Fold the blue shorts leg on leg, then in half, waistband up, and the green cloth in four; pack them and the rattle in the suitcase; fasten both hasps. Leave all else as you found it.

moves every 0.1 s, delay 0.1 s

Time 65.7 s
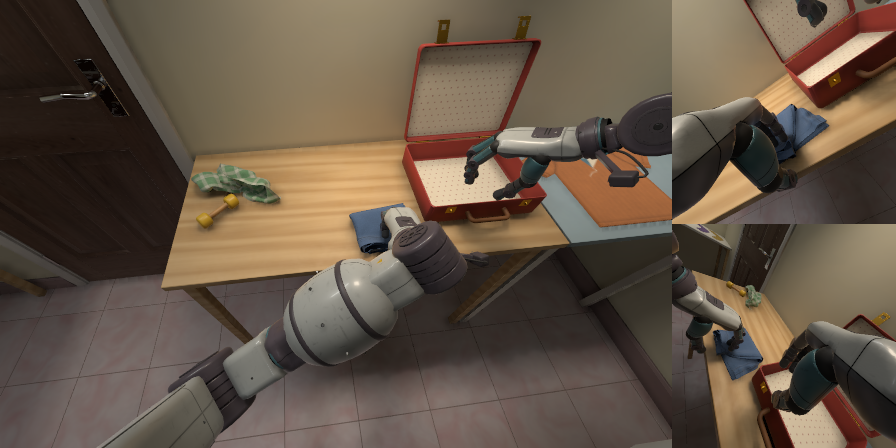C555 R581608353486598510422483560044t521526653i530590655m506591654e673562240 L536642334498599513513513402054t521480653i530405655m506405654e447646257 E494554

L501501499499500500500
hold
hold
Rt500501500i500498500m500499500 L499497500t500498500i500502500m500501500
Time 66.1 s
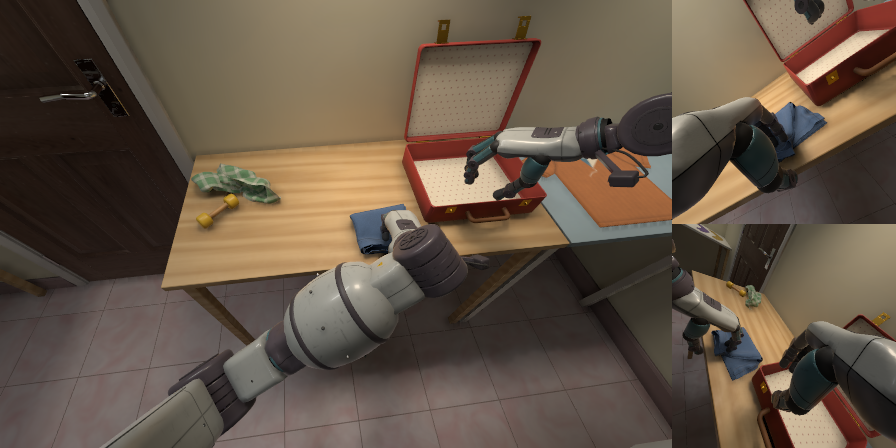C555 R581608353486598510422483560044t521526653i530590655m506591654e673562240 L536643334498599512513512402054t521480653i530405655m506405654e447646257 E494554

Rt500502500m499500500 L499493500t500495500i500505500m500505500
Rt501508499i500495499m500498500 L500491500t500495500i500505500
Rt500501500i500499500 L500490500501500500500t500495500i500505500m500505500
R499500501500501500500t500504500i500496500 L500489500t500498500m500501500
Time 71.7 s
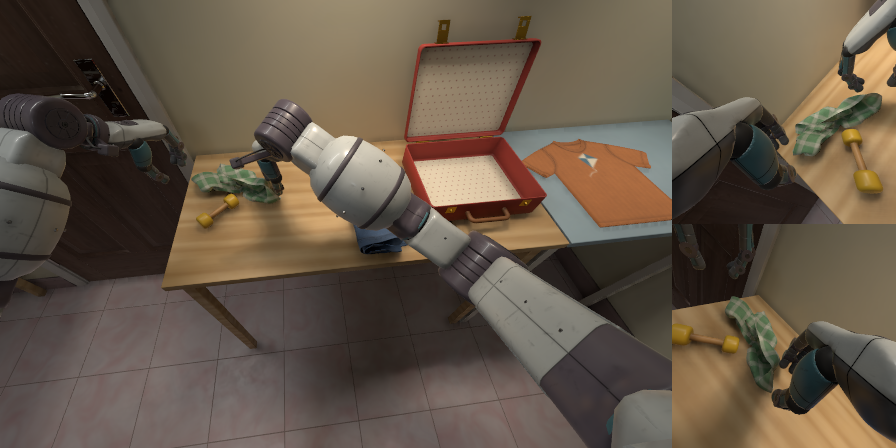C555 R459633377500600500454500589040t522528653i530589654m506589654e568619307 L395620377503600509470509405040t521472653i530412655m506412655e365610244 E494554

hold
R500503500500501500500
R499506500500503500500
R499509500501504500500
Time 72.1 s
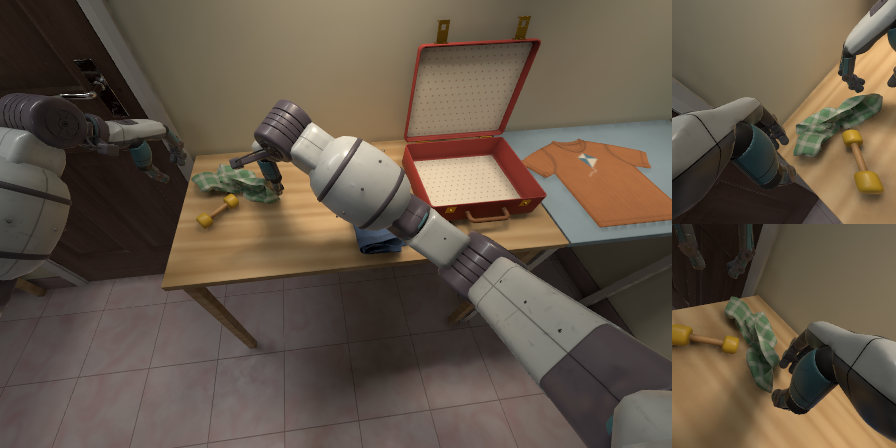C555 R459634377500600500455500589040t522528653i530589654m506589654e568619306 L395620377503600509470509405040t521472653i530412655m506412655e364610244 E494554

R500511500501504500500
R501512499501505500500
R500512500501506500500
R499513500501506500500e498505496
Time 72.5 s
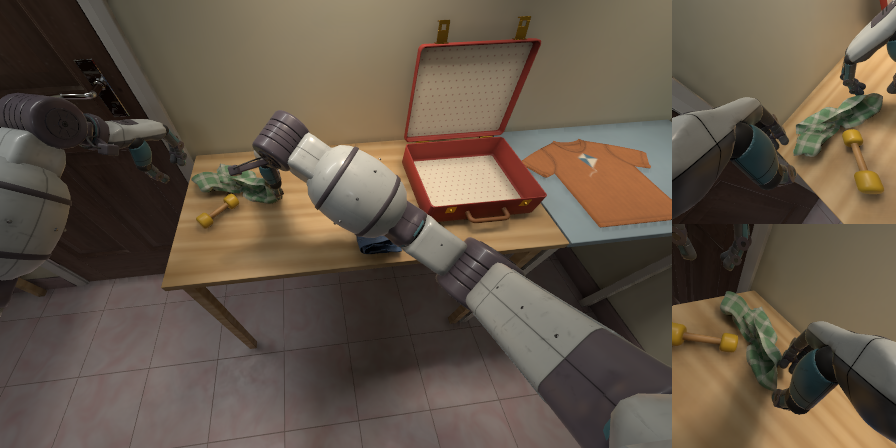C555 R459639377500600501462499593040t522528653i530589654m506589654e567622304 L395620377503600509470509405040t521472653i530412655m506412655e364610244 E494554

R499513500501506500500e499504496
R500512500501506500500
R500510500500505501500 L500500500
R500510499500504500500
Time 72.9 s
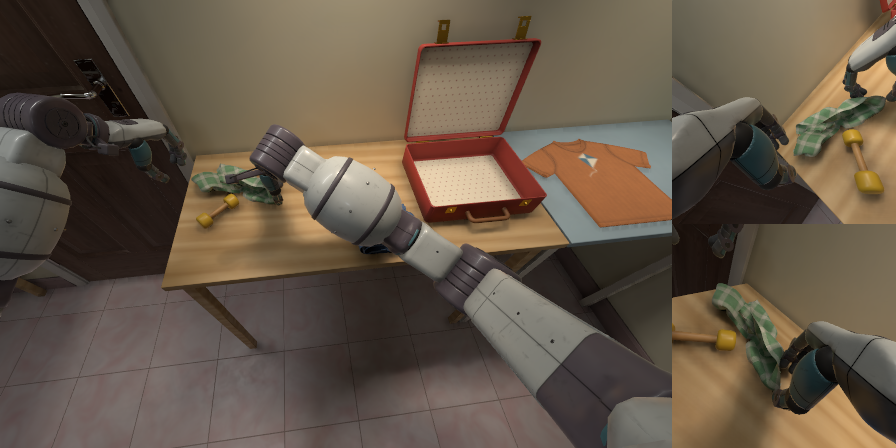C555 R458644377500600502470498595040t522528653i530589654m506589654e566624302 L395620377503600509470509405040t521472653i530412655m506412655e364610244 E494554

R500507500501503500500t500502500
R499504500t500506500i500497500m500499500
Rt500508499i500496500m500498500
Rm500497500
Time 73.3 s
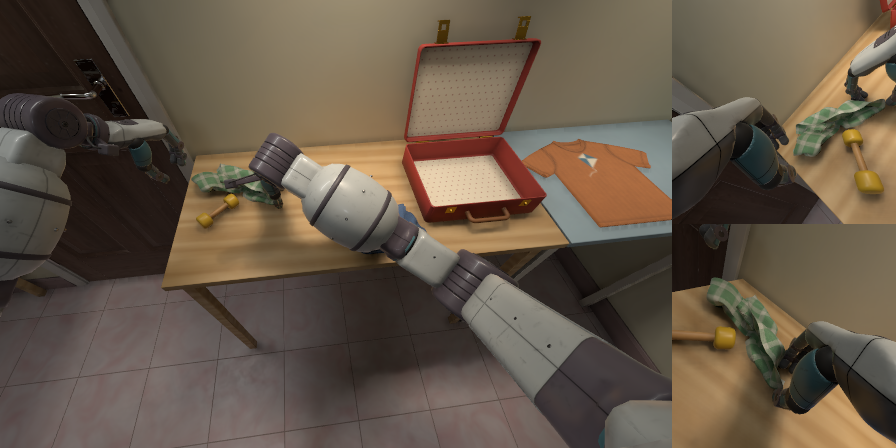C555 R458646377499600502473497596036t522531653i530587654m506588654e565625301 L395620377503600509470509405040t521472653i530412655m506412655e364610244 E494554

Ri500498500
Rt500500501
Rt500499501
Rt500501500i500498500m500498500
Rt501512497i500491498m500494499
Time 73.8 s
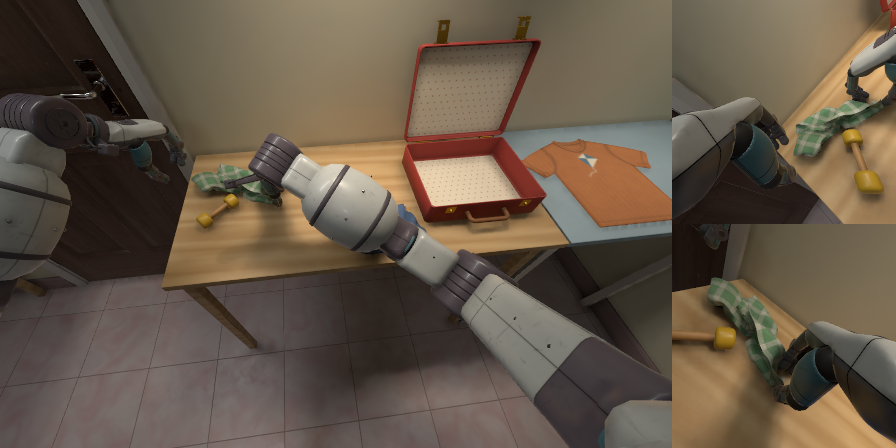C555 R458646377499600503473497596028t522536653i530584654m506585654e565625301 L395620377503600509470509405040t521472653i530412655m506412655e364610244 E494554

Rt502524492i500484495m500490497
Rt503529489i500481494m500489496
Rt502521492i500486496m500491498
R499500500i500489497m500494499
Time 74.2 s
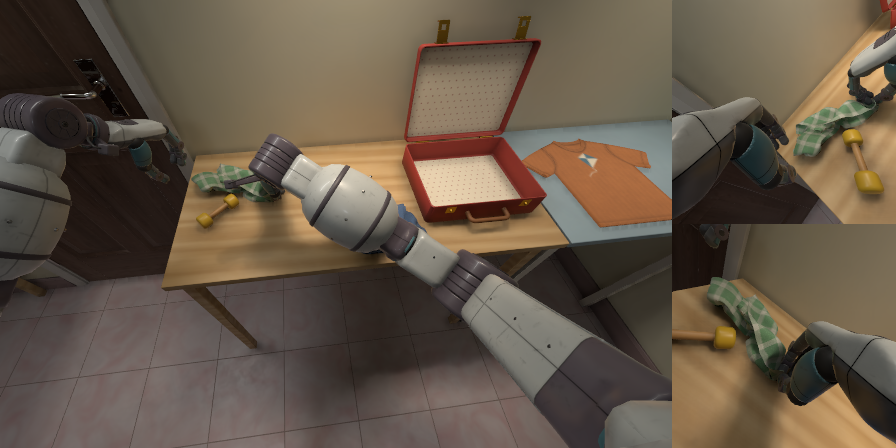C555 R458646377499600503473497596000t523556647i530571651m506573650e565625301 L395620377503600509470509405040t521472653i530412655m506412655e364610244 E494554

Rt502513495i499487496m500496500
R499500499t502515494i499485495m500496499
R499500499t502516493i499484494m500496499
Rt503517493i499483494m500496500
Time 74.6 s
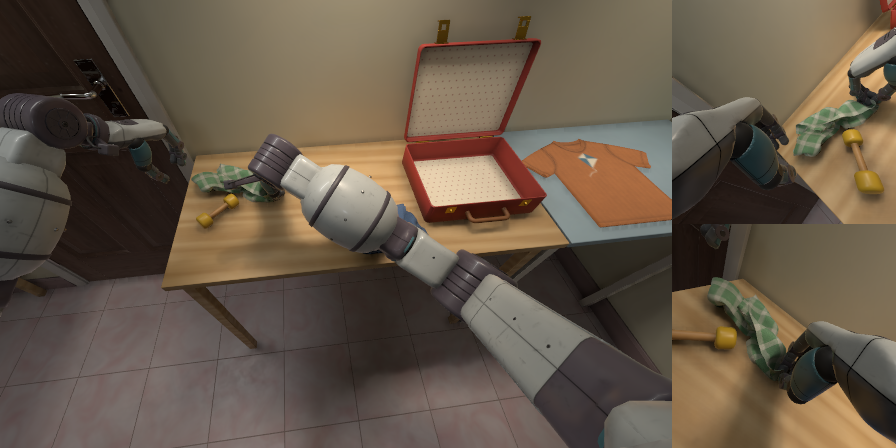C555 R458646377499600503473497596000t522557648i530572652m506567650e565625300 L395620377503600509470509405040t521472653i530412655m506412655e364610244 E494554

R499500500
Rt503518492i500482493m500497499
Rt503519492i500481493m500496499
hold
Rt503519491i500480492
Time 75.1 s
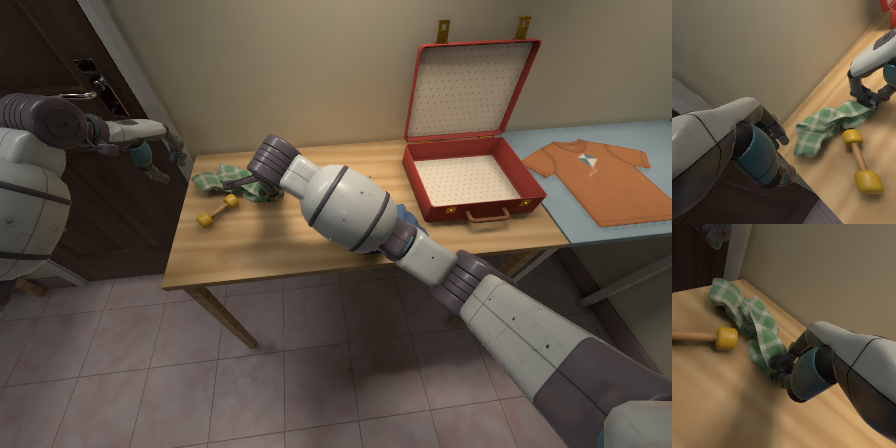C555 R458646377499600503473497596000t522557649i529572654m506565651e565625301 L395620377503600509470509405040t521472653i530412655m506412655e364610244 E494554

Rt504521491i500479492m501496499
hold
hold
Rt504521490i501478491m500495498
R500501500t504522490i501477491
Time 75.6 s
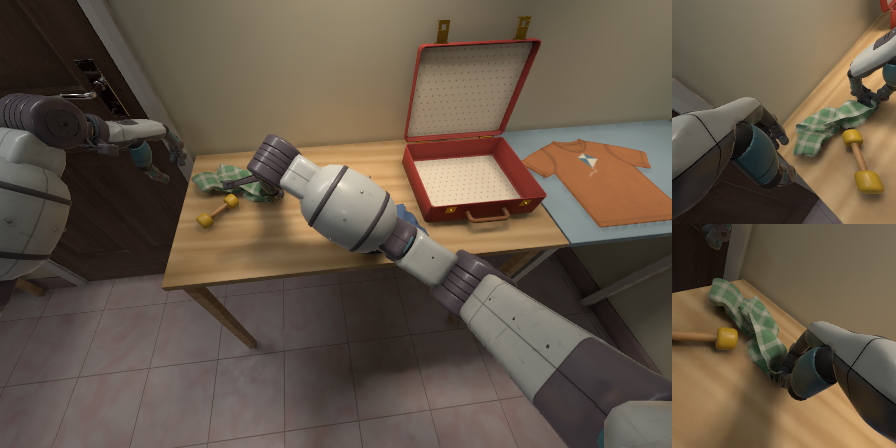C555 R458646377499600503473497596000t521557649i529572654m507564651e565625301 L395620377503600509470509405040t521472653i530412655m506412655e364610244 E494554

hold
Rt503522489
Rt504523489i500477490m500495498
Ri500476490
R500498501
R499493502501500500500
R499487503502499501500
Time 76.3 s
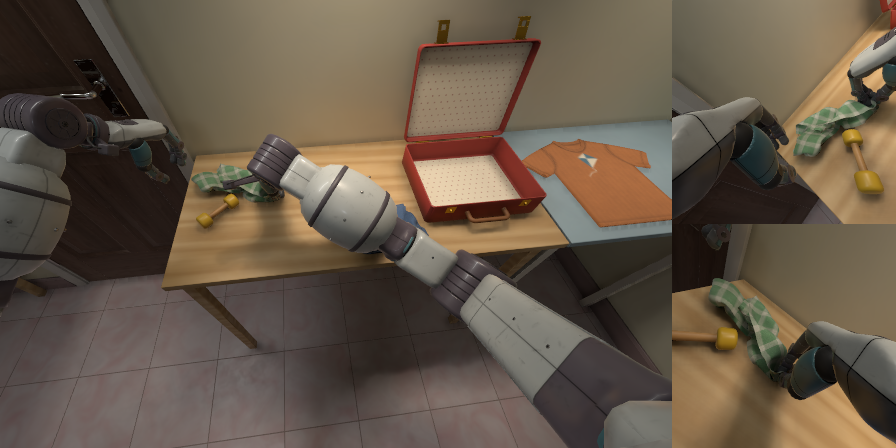C555 R458646377499600503473497596000t521557650i528571655m506563651e565625301 L395620377503600509470509405040t521472653i530412655m506412655e364610244 E494554

R499484503503499501500
R499482504503499501500
R499480505503498501500
R499478506504498501500
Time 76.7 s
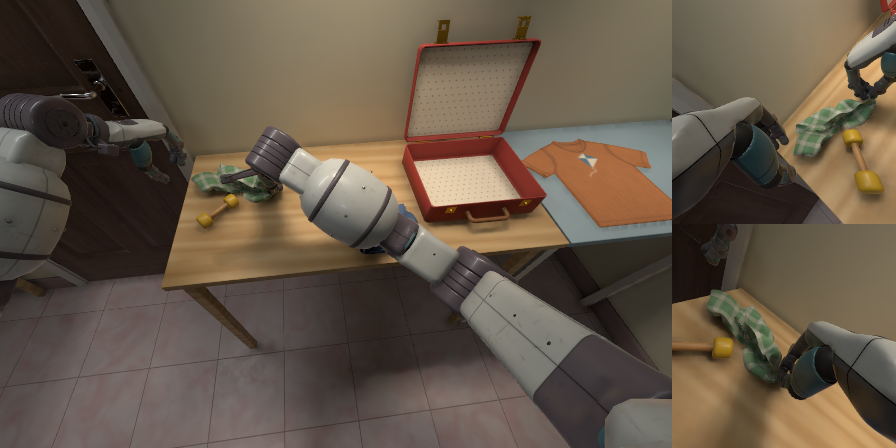C555 R457639379497600507471493596000t521557650i528571655m506563651e565623303 L395620377503600509470509405040t521472653i530412655m506412655e364610244 E494554

R500477507505498501500e504491508
R500475508505497502500
R500474509506496503500
R501474509507496503500
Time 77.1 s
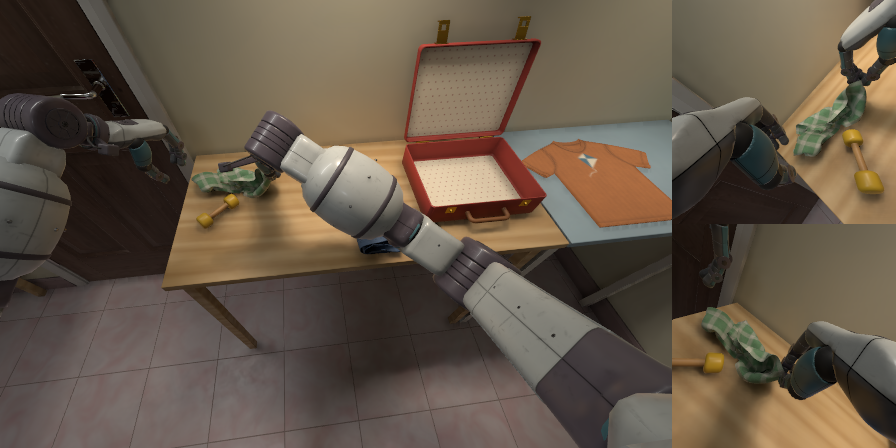C555 R457628382495599514468485593000t521557650i528571655m506563651e567620306 L395621377503600509470509405040t521472653i530412655m506412655e364610244 E494554

R501473511508496503500
R501472511508496503500
R502472511508496503500e510491507
R503472511508496503500e511491507
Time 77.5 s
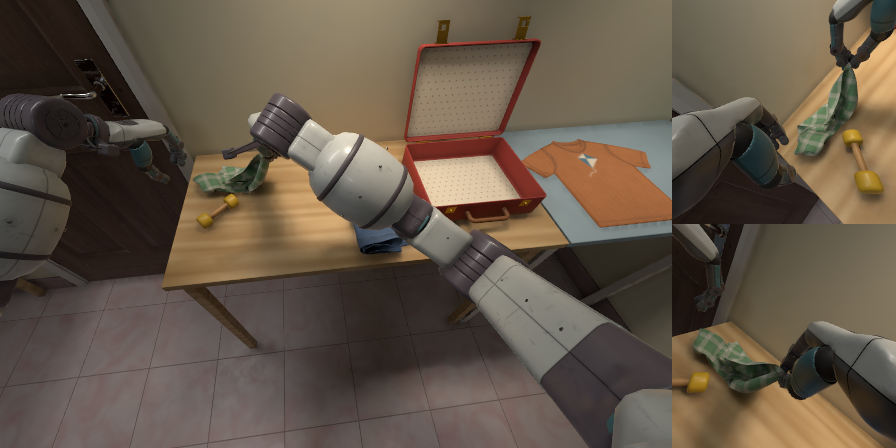C555 R457616387489596525463473589000t521557650i528571655m506563651e570617308 L395621377503600509470509405040t521472653i530412655m506412655e364610244 E494554

R503473509508496503500e511492505
R503473507508496504500
R504472506507496504500
R505474505507496504500
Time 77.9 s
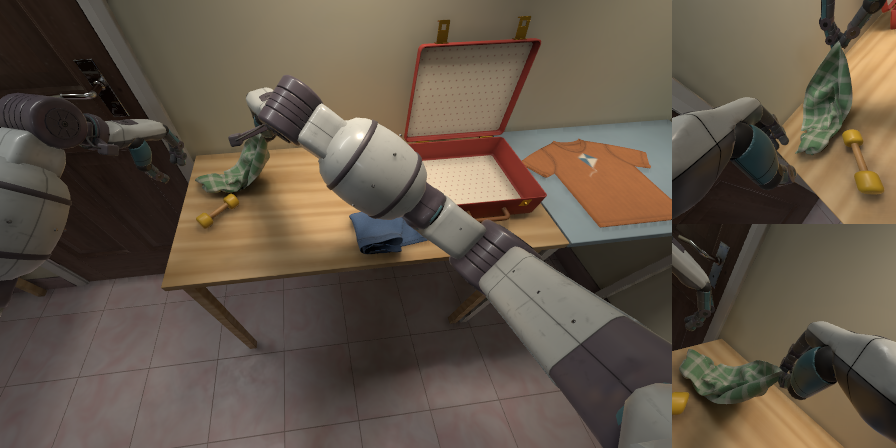C555 R458604391483592535460461583000t521557650i528571654m506563651e574614310 L395620377503600509470509405040t521472653i530412655m506412655e364610244 E494554

R505475505507496504500
R506478504506496504500
R506478504506496503500
R506480503506496503500
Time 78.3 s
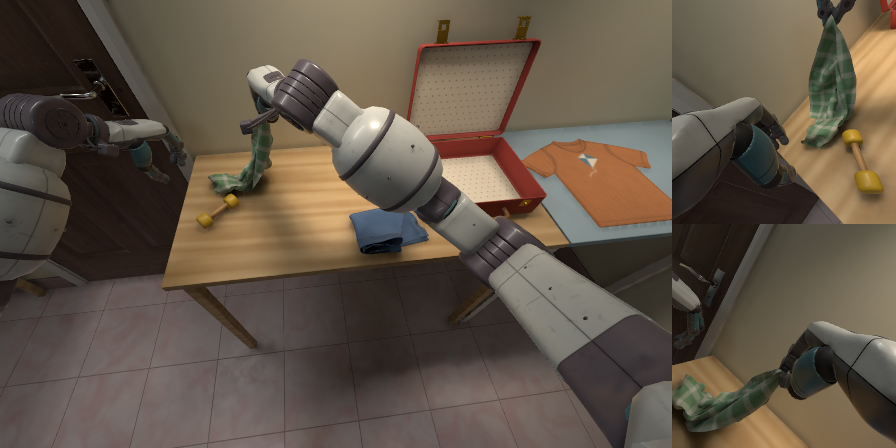C555 R460593394476587542457451576000t521557650i528571654m506563651e579612311 L395620377503600509470509405040t521472653i530412655m506412655e364610244 E494554

R505482503505497503500e511494502
R505485502504498503500
R504486502503498502500
R503490501503498501500
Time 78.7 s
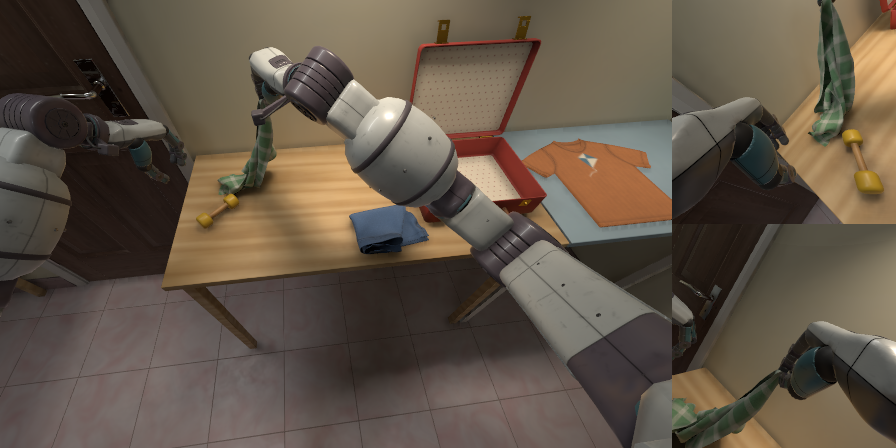C555 R462585395471583547456444571000t521557650i528571654m506563651e583610311 L395620377503600509470509405040t521472653i530412655m506412655e364610244 E494554

R501495500502499501500
hold
R500500500
hold
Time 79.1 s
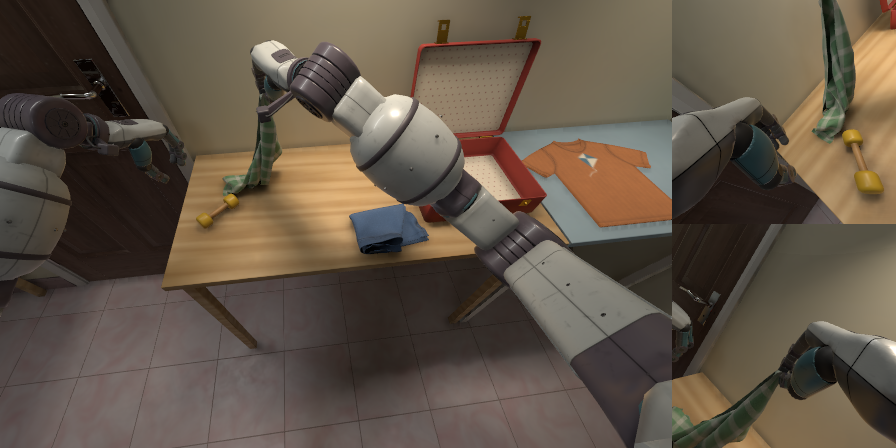C555 R462583395469582549456442569000t521557650i528571654m506563651e584610311 L395620377503600509470509405040t521472653i530412655m506412655e364610244 E494554

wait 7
R501495500
R502490500501500501500
R503486499502500502500t505524488
R503484499503500502500
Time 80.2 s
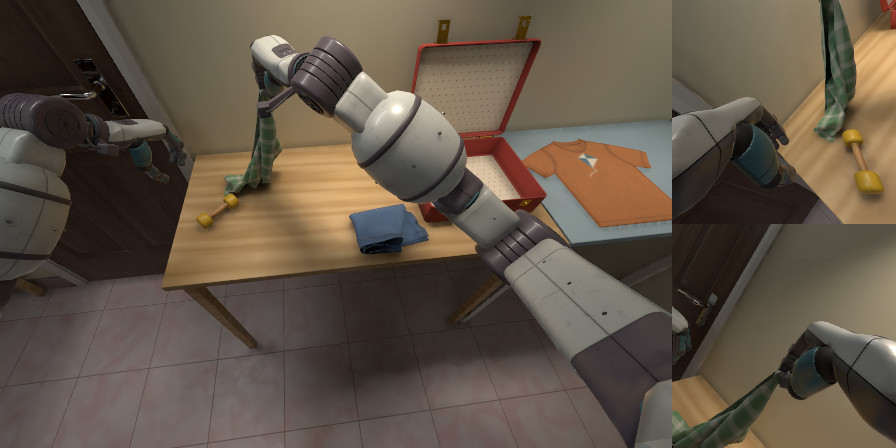C555 R463580395468581550457441568000t521557650i528571654m506563651e584609312 L395620377503600509470509405040t521472653i530412655m506412655e364610244 E494554

R504481499503500501500
R504479498503500502500
R505478497503500502500
R506478497504500502500e506493503
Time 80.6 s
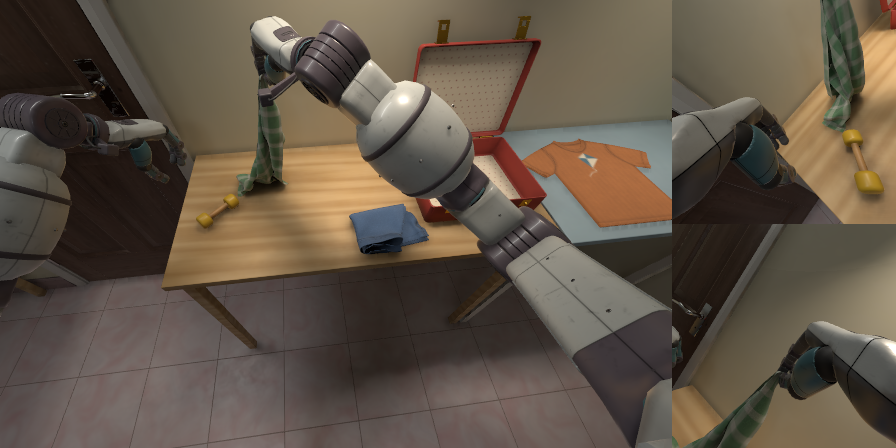C555 R465571394466577553459437565000t521557650i528571654m506563651e585607313 L395620377503600509470509405040t521472653i530412655m506412655e364610244 E494554

R506476497504500502500
R506476497504500503500
R505476496504500503500
R505477495503500502500
